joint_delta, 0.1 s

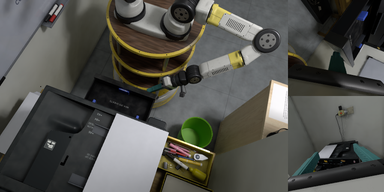R joints 24 -46 -16 139 69 53 86, 368 -220 633, 93 34 -12, 34 -94 -4, 110. L joints 83 74 46 139 47 -3 -71, 419 118 49, 40 -72 -56, 37 -44 82, 0. Camera 921 200 1204, -37 -8 -93, -34 94 6

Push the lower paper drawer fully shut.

L522633608497455308536501
